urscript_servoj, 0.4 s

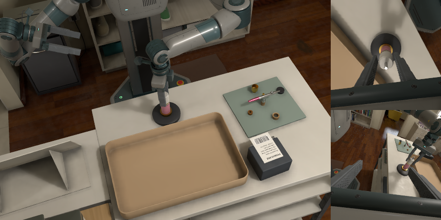R joints 7 55 37 132 -49 92 -41, 347 -301 1155, 13 89 -44, 97 -4 22, 128. L joints 95 13 -93 92 -85 89 -36, 597 -17 992, 0 0 -100, -91 42 0, 46. Torso joints 707. Base. Camera 1557 -156 2189, -60 9 -80, 24 97 -8
servoj([0.1265, 0.9525, 0.6432, 2.3116, -0.8542, 1.6017, -0.7128]) # right
rq_move(0) # right
servoj([1.6613, 0.2344, -1.6161, 1.6044, -1.4862, 1.5456, -0.6335]) # left
rq_move(163) # left
set_torso([0.707])
set_base([0.000, 0.000, 0.0000])

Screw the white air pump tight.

servoj([0.1253, 0.9513, 0.6435, 2.3121, -0.8552, 1.6023, -0.7136]) # right
servoj([1.6792, 0.2325, -1.6420, 1.6064, -1.4730, 1.5239, 0.3603]) # left
set_base([0.000, 0.000, -0.0001])
